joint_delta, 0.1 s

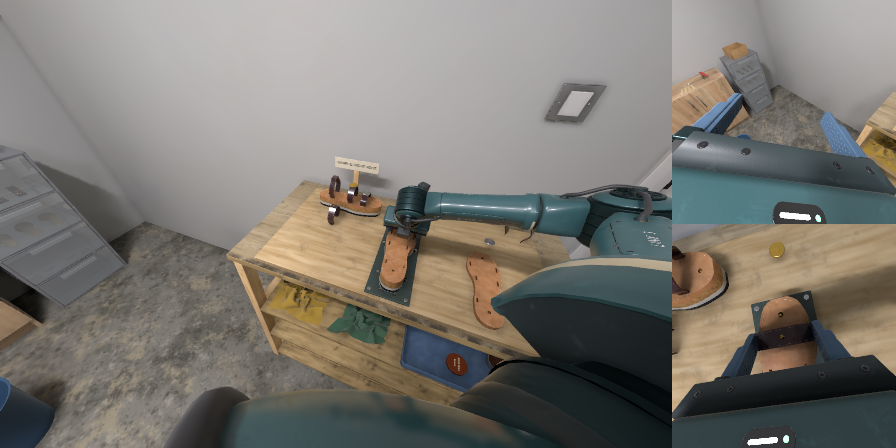R joints 65 73 -82 111 -138 78 94, 470 -436 881, 38 -41 -83, -74 -68 0, 74. L joints 60 122 -37 137 69 -38 -149, 399 418 1235, 95 11 -29, -1 -92 -39, 110. Torso joints 387. Base. Head -26 40. Camera 105 -36 1325, 69 -33 -64, -43 -90 0

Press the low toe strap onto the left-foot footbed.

R485492492482492480503490 L494492508499496492504500 B500500500
